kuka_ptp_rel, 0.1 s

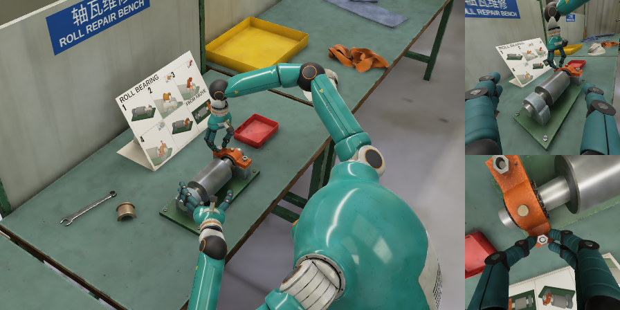R joints -34 146 47 78 -52 72 145, 551 -337 109, 0 0 -100, 55 83 0, 18, tips 0 -18 146, 12 17 147, -12 17 146. L joints 56 50 -30 138 37 -37 104, 458 -25 195, 50 -87 -7, -85 -47 -23, 126, tips 0 75 145, 12 -74 147, -12 -74 147. Torso joints 392. Base. Camera -19 957 1258, 28 -71 -65, -92 -39 2

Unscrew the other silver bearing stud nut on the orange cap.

R: PTP_REL {A1 0.08, A2 -0.02, A3 -0.08, A4 0.09, A5 0.03, A6 -0.03, A7 0.46}
R: GRIP(18.1)
